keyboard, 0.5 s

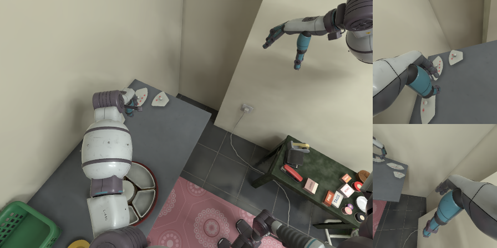R 396 490 587, 0 100 0, -64 0 77, 119, tips 21 -14 152, 30 130 154, 6 130 155. L -203 780 499, 1 100 0, 2 0 -100, 24, tips 21 -36 153, 34 -80 155, 9 -81 154. Base. Camera 898, 6 87 48, 100 -7 0

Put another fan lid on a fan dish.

L> a1 f46 w116 q7
